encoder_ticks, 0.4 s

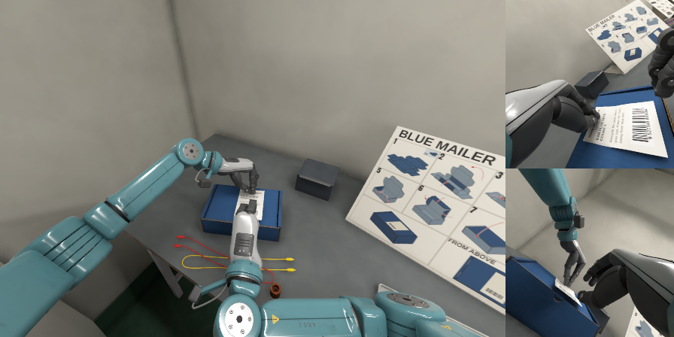R joints 48 8 -86 108 -55 -101 79, 490 11 910, 81 -11 -57, 57 -8 82, 21, tips 15 28 124, 21 64 125, 4 65 125. L joints 69 15 -50 63 85 -58 -31, 618 3 881, -6 -35 -93, -50 82 -28, 0, tips 14 -43 123, 22 -46 124, 4 -47 123. Torso joints 245. Base. Head 0 38. Camera 177 0 1312, 78 0 -62, 0 -100 0
2598,2137,1067,3282,1423,901,2944,21,15,28,124,21,64,125,4,65,125,2830,2218,1481,2762,3021,1389,1701,0,14,-43,123,22,-46,124,4,-47,123,245,0,0,2048,2048,2486

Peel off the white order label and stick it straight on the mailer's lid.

2548,2270,1174,3500,1422,934,2822,68,15,4,124,21,89,125,4,89,125,2799,2272,1469,2883,2992,1385,1783,0,17,-57,118,20,-40,121,5,-46,123,245,0,0,2048,2048,2486
